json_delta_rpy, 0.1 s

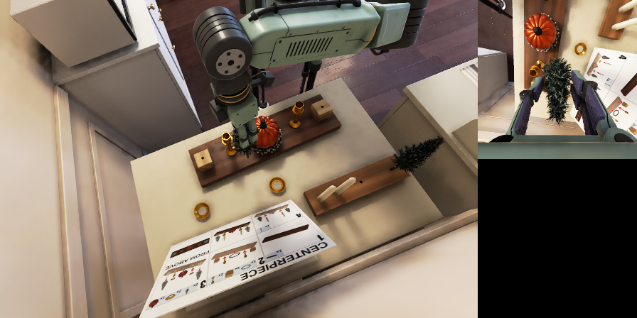R 658 -80 284, 0 1 -100, 76 65 0, 49. Base. Camera 906 7 754, -34 -16 -93, -15 98 -12

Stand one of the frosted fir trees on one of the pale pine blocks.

{"arm": {"position": {"x": 0.8, "y": -23.2, "z": -0.9}, "grip": 0.25}}
